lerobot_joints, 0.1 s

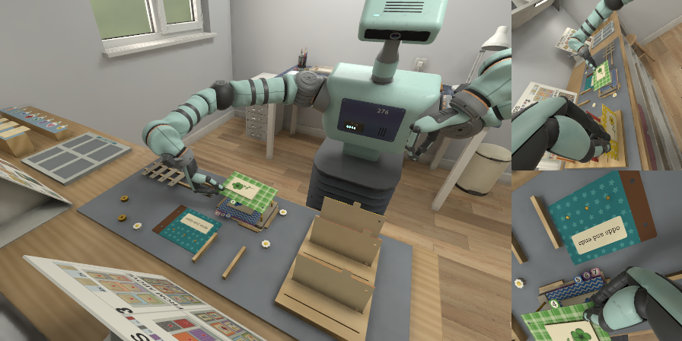R joints 83 70 -68 61 -87 115 -139, 566 -292 906, -34 91 -25, 7 -24 -97, 0, tips 13 36 104, 18 43 105, 4 43 105. L joints -4 134 47 127 148 -50 12, 384 126 1053, 0 0 -100, -54 84 0, 0, tips 12 -34 104, 18 -42 105, 4 -41 105. Torso joints 152. Base. Camera 979 37 1345, -72 -38 -58, -48 88 2
{"right_j1.pos": 83.1, "right_j2.pos": 69.9, "right_j3.pos": -68.1, "right_j4.pos": 61.2, "right_j5.pos": -87.0, "right_j6.pos": 114.8, "right_j7.pos": -138.6, "right_grip.pos": 0, "right_thumb_x.pos": 13.4, "right_thumb_y.pos": 36.1, "right_thumb_z.pos": 103.8, "right_index_x.pos": 17.6, "right_index_y.pos": 43.2, "right_index_z.pos": 105.4, "right_middle_x.pos": 4.2, "right_middle_y.pos": 43.0, "right_middle_z.pos": 104.8, "left_j1.pos": -4.5, "left_j2.pos": 133.7, "left_j3.pos": 46.9, "left_j4.pos": 127.5, "left_j5.pos": 148.2, "left_j6.pos": -49.6, "left_j7.pos": 12.4, "left_grip.pos": 0, "left_thumb_x.pos": 12.3, "left_thumb_y.pos": -34.3, "left_thumb_z.pos": 104.2, "left_index_x.pos": 18.0, "left_index_y.pos": -42.0, "left_index_z.pos": 105.3, "left_middle_x.pos": 3.5, "left_middle_y.pos": -40.8, "left_middle_z.pos": 104.9, "t1.pos": 151.8, "forward.pos": 0.0, "left.pos": 0.0, "turn_left.pos": 0.0}

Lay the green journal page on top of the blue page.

{"right_j1.pos": 81.3, "right_j2.pos": 70.4, "right_j3.pos": -66.8, "right_j4.pos": 62.9, "right_j5.pos": -86.1, "right_j6.pos": 111.5, "right_j7.pos": -137.0, "right_grip.pos": 0, "right_thumb_x.pos": 18.1, "right_thumb_y.pos": 67.7, "right_thumb_z.pos": 83.4, "right_index_x.pos": 15.2, "right_index_y.pos": 20.4, "right_index_z.pos": 92.2, "right_middle_x.pos": 3.9, "right_middle_y.pos": 30.8, "right_middle_z.pos": 97.6, "left_j1.pos": -4.5, "left_j2.pos": 133.7, "left_j3.pos": 46.9, "left_j4.pos": 127.5, "left_j5.pos": 148.2, "left_j6.pos": -49.6, "left_j7.pos": 12.4, "left_grip.pos": 0, "left_thumb_x.pos": 13.3, "left_thumb_y.pos": -38.2, "left_thumb_z.pos": 103.0, "left_index_x.pos": 18.0, "left_index_y.pos": -39.4, "left_index_z.pos": 104.3, "left_middle_x.pos": 3.6, "left_middle_y.pos": -40.1, "left_middle_z.pos": 104.5, "t1.pos": 151.8, "forward.pos": -0.1, "left.pos": 0.3, "turn_left.pos": 0.0}
